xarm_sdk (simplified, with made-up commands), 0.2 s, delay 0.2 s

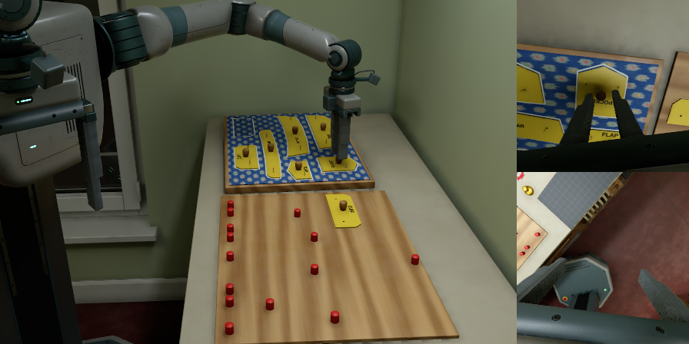R 432 -302 331, 0 0 -100, -38 -93 0, 128. L 432 643 61, 0 0 -100, 75 -67 0, 32. Base. Camera 982 -707 677, -46 78 -42, 86 50 -2
right.set_servo_cartesian([432.5, -301.7, 330.9, 179.9, -0.1, -22.3])
right.set_gripper_position(850)
left.set_servo_cartesian([431.8, 643.4, 60.7, 179.9, 0.2, 48.3])
left.set_gripper_position(215)
base.move(0.0, 0.0, 0.0)

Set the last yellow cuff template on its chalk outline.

right.set_servo_cartesian([432.5, -301.8, 330.8, 180.0, -0.1, -22.3])
left.set_servo_cartesian([471.1, 566.0, 82.4, 179.9, 0.2, 42.2])
